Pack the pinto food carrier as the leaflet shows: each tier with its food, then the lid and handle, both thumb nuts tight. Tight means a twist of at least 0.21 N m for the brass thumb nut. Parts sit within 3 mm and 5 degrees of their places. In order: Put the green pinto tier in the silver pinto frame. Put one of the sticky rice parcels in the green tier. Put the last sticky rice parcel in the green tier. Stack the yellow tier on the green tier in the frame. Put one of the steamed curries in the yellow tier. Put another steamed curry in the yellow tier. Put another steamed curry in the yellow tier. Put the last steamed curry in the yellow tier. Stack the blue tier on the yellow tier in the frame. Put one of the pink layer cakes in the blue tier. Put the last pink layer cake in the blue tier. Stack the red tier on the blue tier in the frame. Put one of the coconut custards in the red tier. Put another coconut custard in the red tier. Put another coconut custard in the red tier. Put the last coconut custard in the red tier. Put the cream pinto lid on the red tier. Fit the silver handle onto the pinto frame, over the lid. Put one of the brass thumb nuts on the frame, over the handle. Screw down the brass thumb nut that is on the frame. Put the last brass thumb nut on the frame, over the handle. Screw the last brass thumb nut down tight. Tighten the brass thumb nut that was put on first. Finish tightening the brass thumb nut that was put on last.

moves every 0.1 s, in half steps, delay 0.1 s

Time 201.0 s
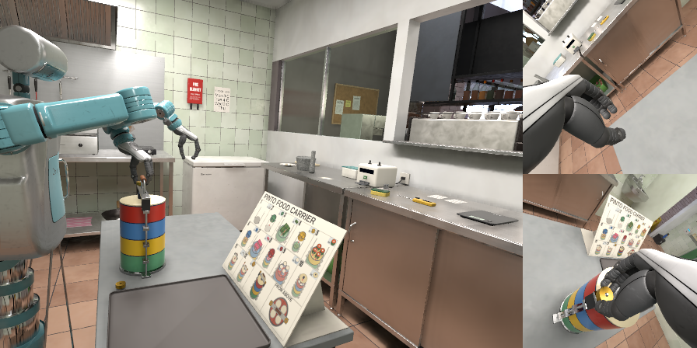C510 R396559513500600500595500469022t515528624i524564625m506566625e412496464 L419544590500600500411500455028t515475625i521432626m504431625e326503597

R499500498500390500500
R499500498500388500500
R500500500500388500500t500499500i500501500m500501500
R500500500501388502500i500502500m500501500
R500500500501388502500t500501500i500501500m501500500
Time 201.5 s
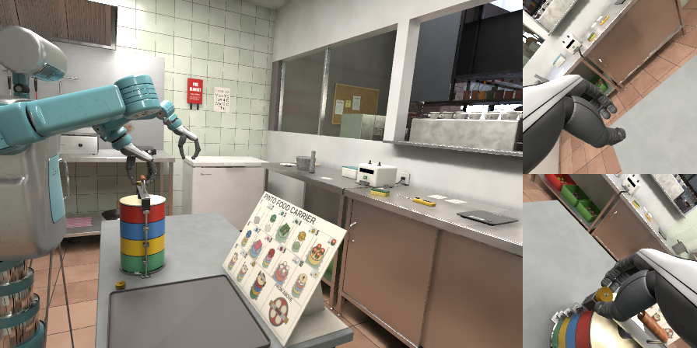C510 R396559513500600500580500561026t515526624i524567625m506568625e421492444 L419544590500600500411500455028t515475625i521432626m504431625e326504597

R501500498501394502500t500506500i500496500m500495500e520518414
R499500498501404502500e508500438
R501498502502418501500t500505500i500496500m500495500
R501498502504450501500t500503499i499500500m500499499
R502498501502490501500t500509497i499498499m500497498
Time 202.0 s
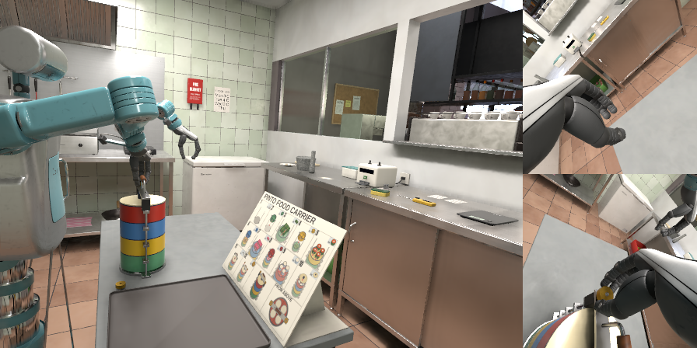C510 R396559513500600499497501600021t516528625i524564625m506565626e427496424 L419544590500600500411500455028t515475625i521432626m504431625e326504597

R500500500500536500500t500515495i499495498m500495497e501510512
R501500502500570500500t500516495i499494498m500493497
R501498502500592500500
R502498501500604500500
R502498501500610500500e472478595
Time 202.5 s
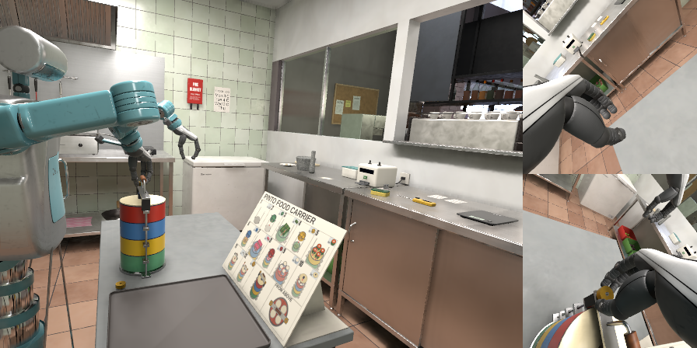C510 R395559513500600499537501593019t515530624i524564625m507565625e426496430 L419544590500600500411500455028t515475625i521432626m504431625e326504597

R502498501500610500500m499493498
R502498501499610498500
R502498499499610498500e453492594
R502498499499610498500
R502498499499610498500e467530569
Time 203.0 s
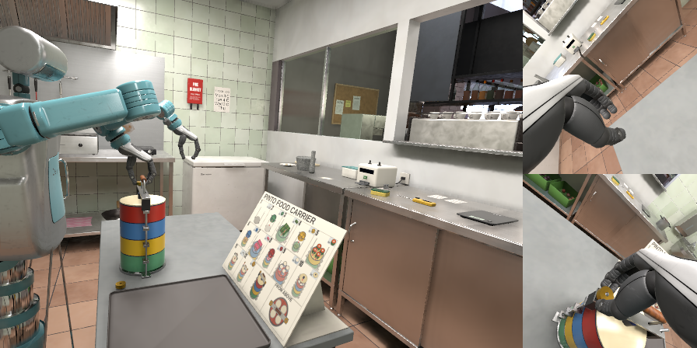C510 R396559513499600500598501519019t515530624i523563625m506565625e417493455 L419544590500600500411500455028t515475625i521432626m504431625e326504597

R501498498499582498500
R501498498500538500500
hold
hold
hold
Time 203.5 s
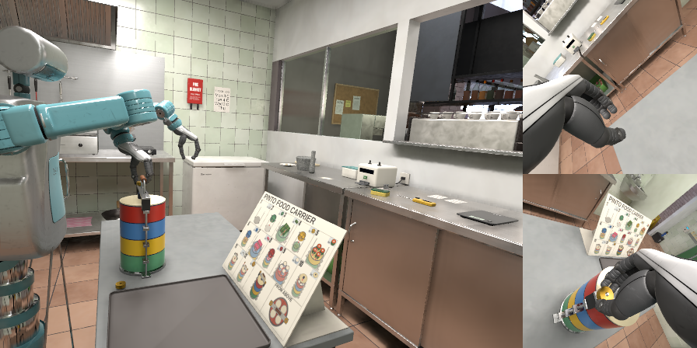C510 R396559513500600500593500462019t515530624i523563625m506565625e412498465 L419544590500600500411500455028t515475625i521432626m504431625e326504597

R501498498498500501500t500507498i500498499m500497499
R503498495498494501500t500499500i500501500m500501500
R503498495500456500500e513482473
R501498496500414500500t500499500i500502500m500502500e519454449
R501500496500392500500t499499500i500503500m500503500
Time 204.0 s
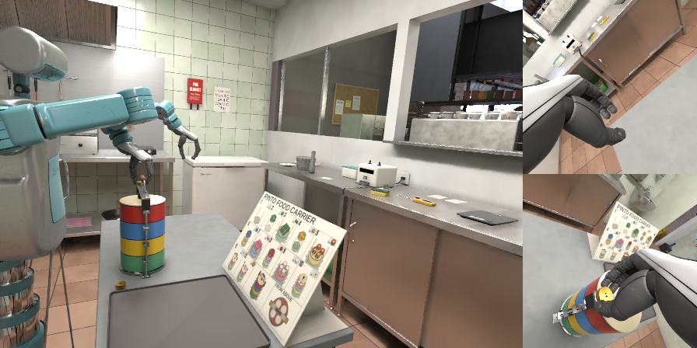C510 R396559513500600500598500482023t516527625i524564625m506566625e413497463 L419544590500600500411500455028t515475625i521432626m504431625e326504597

R499500498500386500500t499499499i500503500m500503500
R499502498501386502500
R500500500501386502500i500500501
R498500499500384500500i500499500
R498500499500386500500t500501500i500499500m500498500e527520401
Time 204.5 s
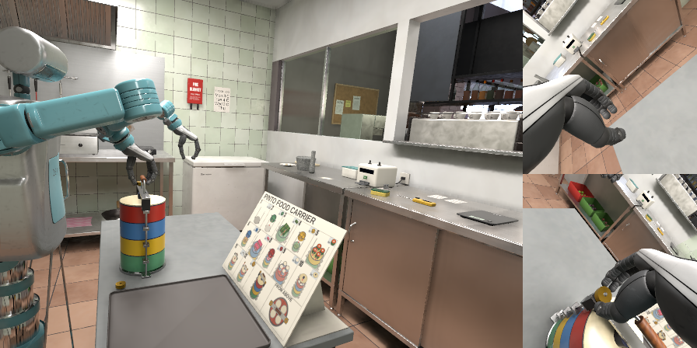C510 R396559513500600499560501580028t515525624i524567625m506569625e425496436 L419544590500600500411500455028t515475625i521432626m504431625e326504597

R498500499502396501500t500503501i500496500m500495500e515512419
R499500498502406501500i500501500e505500443
R499500498502428501500t500503500m500495500
R498498501502462501500t500505500i500502500m500501500
R498498501502506499500t500505500m500501500e503508497
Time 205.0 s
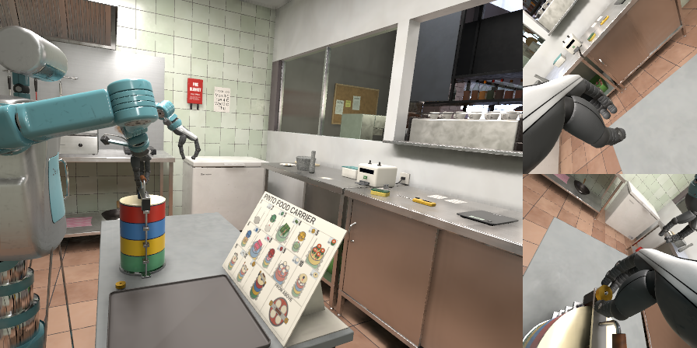C510 R396559513500600499496501600023t515528624i524568625m506564625e427497424 L419544590500600500411500455028t515475625i521432626m504431625e326504597

R498500499500550500500t500502499i500499500m500498499e500500515
R498500501500578500500t501508497i500496499m500494498
R499498502502590499500t502513496i499493498m500491497
R499498502502592499500t502514496
R499498502501592498500t502514496e476482585
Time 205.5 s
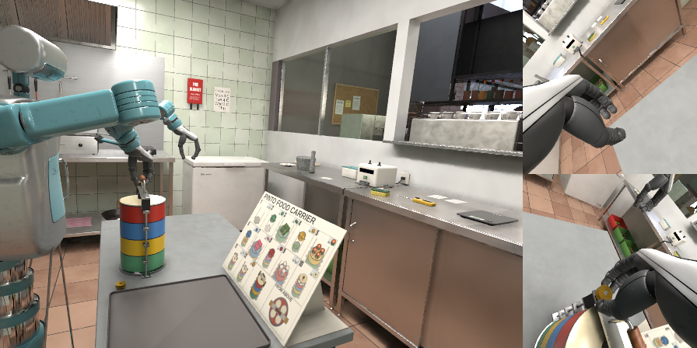C510 R396559512499600500549501587020t515530624i524566625m507564625e426496430 L419544590500600500411500455028t515475625i521432626m504431625e326504597

R499498502501576498500t501508498i500497500m500496499
R501496502499540498500t500501500i501500500m499500500
R501496502500512500500t500499500i500501500m500501500
Rt501499500i500502500m500502500
Rt501499500i500503500m500503500
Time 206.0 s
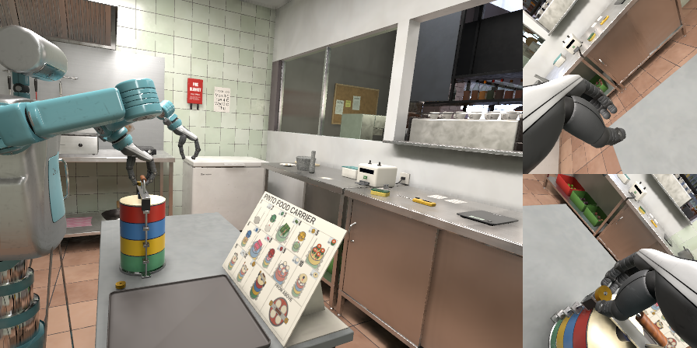C510 R396559513500600500581500558023t514528624i524566625m506565625e422494443 L419544590500600500411500455028t515475625i521432626m504431625e326503597

R500498500t501498500i500504500m500503500
Rt501497500m500504500
Rt501497499i499500500
Rt500498500i500499500m500503500
R500494500t500498500i500500501
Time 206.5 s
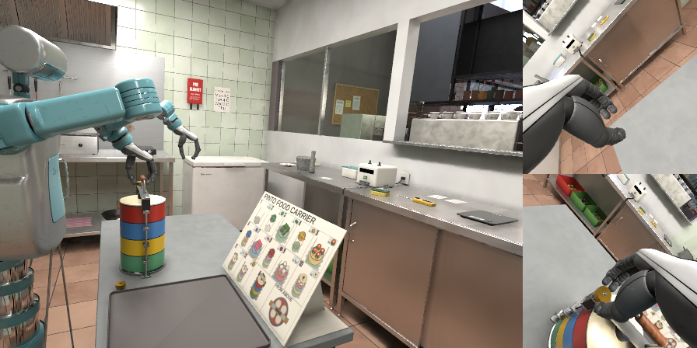C510 R396559513500600500581500559030t515524624i523569625m506570625e422494443 L419544590500600500411500455028t515475625i521432626m504431625e326503597

R501470498
R506444492500498500500t500499500i500502500e495464474
R519428472500494500500
R535428447500488500500
R550448426500484500500
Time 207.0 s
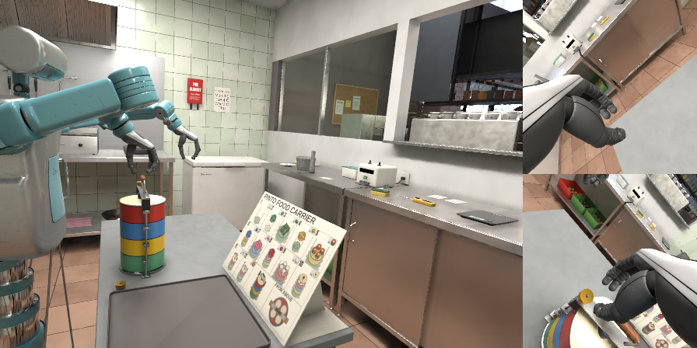C510 R400545507500600500578500562033t515523624i524571625m506571625e423487431 L419544590500600500411500455028t515475625i521432626m504431625e326504597

R559472413500482500500
R560494411500480500500
R560508409498480501500e490540360
R560516409498480501500e476546361
R560522409500480500500e462552371
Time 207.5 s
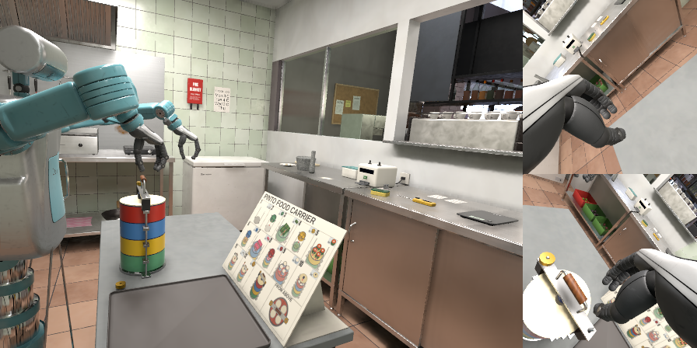C510 R414542486500600500567500574033t515523624i524571625m506571625e424493401 L419544590500600500411500455028t515475625i521432626m504431625e326504597

R554532410500478500500
R546542411499474498500
R533558416498472499500
R517574427498470501500
R498590447500470500500
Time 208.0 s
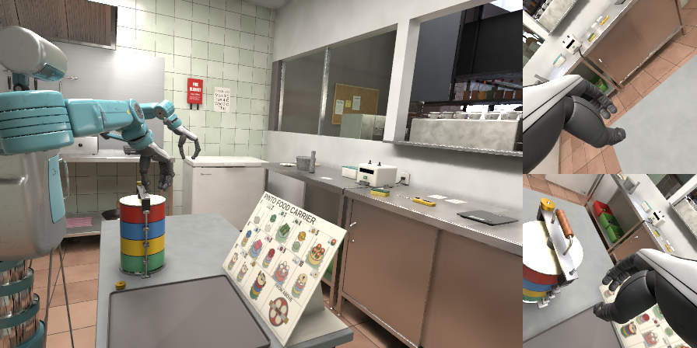C510 R426554463500600500549500587033t515523624i524571625m506571625e411508370 L419544590500600500411500455028t515475625i521432626m504431625e326504597

R478598465499470498500
R462598482499472498500
R451596495500476500500
R447596504500478500500
R446596507500478500500
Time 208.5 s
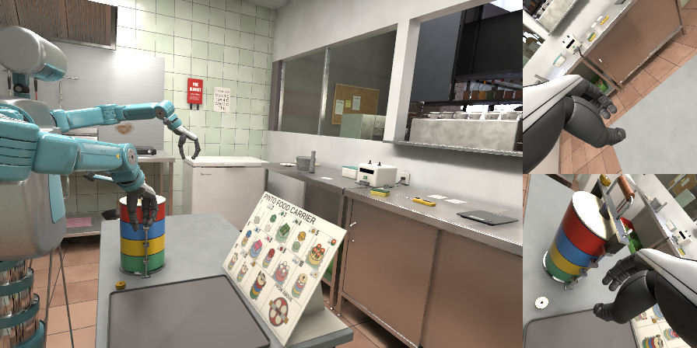C510 R416582456500600500523500597033t515523624i524571625m506571625e403519362 L419544590500600500411500455028t515475625i521432626m504431625e326504597

R444596507500478500500e523522523
R446596507500480500500
R456598506500484500500
R466598505501488502500
R482582503500492500500
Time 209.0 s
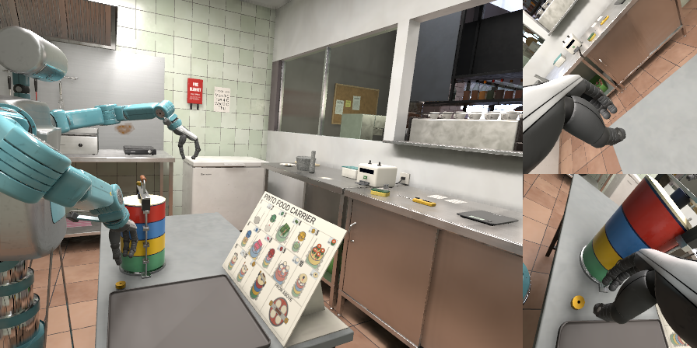C510 R404608458500600500507500600033t515523624i524571625m506571625e410528370 L419544590500600500411500455028t515475625i521432626m504431625e326504597

R494560502
R498530501
hold
hold
R502502499
R502514499
